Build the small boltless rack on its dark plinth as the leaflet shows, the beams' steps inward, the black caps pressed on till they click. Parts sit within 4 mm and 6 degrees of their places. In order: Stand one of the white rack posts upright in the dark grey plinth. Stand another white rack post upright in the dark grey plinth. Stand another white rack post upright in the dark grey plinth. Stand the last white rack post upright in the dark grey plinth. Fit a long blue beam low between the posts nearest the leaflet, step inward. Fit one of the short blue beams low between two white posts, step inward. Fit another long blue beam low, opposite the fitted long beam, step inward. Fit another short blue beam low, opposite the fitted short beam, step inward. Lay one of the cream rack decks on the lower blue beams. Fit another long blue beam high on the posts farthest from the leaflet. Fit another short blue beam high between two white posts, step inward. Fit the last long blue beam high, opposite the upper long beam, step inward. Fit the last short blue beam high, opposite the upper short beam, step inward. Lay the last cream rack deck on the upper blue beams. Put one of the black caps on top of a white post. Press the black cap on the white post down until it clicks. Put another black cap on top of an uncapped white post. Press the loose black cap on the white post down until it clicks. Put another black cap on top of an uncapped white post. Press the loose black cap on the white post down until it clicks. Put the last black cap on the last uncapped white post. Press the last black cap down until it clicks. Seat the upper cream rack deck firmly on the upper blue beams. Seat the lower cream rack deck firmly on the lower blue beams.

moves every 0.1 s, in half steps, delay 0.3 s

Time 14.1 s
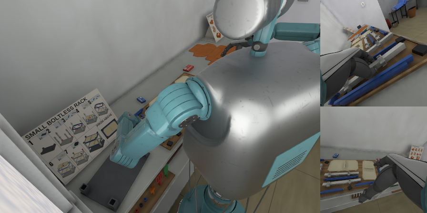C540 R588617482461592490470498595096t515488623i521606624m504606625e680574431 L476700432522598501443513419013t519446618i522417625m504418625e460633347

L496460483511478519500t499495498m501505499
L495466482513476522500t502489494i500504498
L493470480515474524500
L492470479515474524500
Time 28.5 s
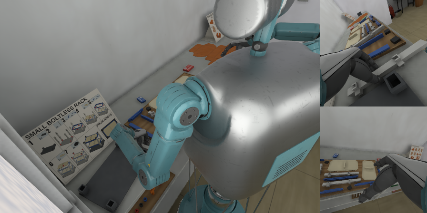C540 R589617482461592490470498595096t515488623i521606624m504606625e680574431 L466701407516598492454500411029t512483628i521440626m504439626e485646334

Lt497507499
Lt498507499
Lt499507499
hold
Lt500507500
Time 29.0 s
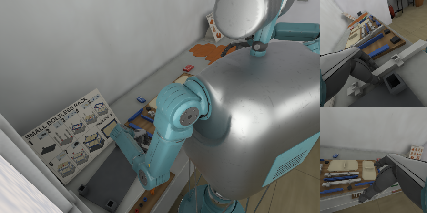C540 R588617482461592490470498595096t515488623i521606624m504606625e680574431 L466701407516598492454500411028t512483627i521440626m504439626e485646334

L499500498t500507500
L499496498
Lt500507499
hold
Lt500507499
hold
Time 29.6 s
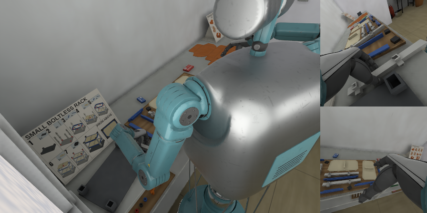C540 R588617482461592490470498595096t515488623i521606624m504606625e680574431 L466701407516598492454500411030t512484627i521440626m504439625e485646334

Lt499506500
Lt501494499i500501500m500501500
Lt502478499
Lt501479499
Lt502484499
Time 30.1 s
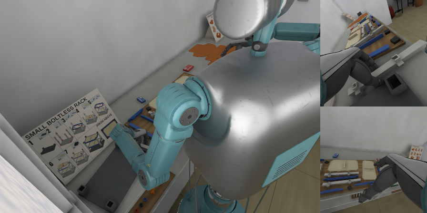C540 R588617482461592490470498595096t515488623i521606624m504606625e680574431 L466701407516598492454500411031t512485626i521440626m504439625e485646333

Lt503491499
Li500503499m500503499
Lt503493499i500505499m501505498
Li500506497m501506497
